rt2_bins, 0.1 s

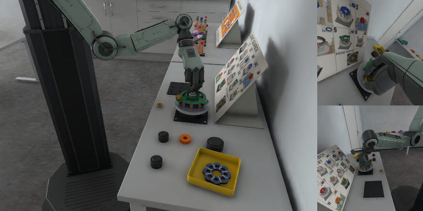R 185 543 107, 1 0 -100, 100 -3 1, 14, tips 13 40 147, 32 73 149, 7 73 149, -13 51 67. Base. Camera 1046 167 603, -81 20 -54, 25 97 -2

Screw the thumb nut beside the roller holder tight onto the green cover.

0 128 128 128 128 128 128 225 128 128 128 128 130 128 128 129 127 128 128 128 128 128 128
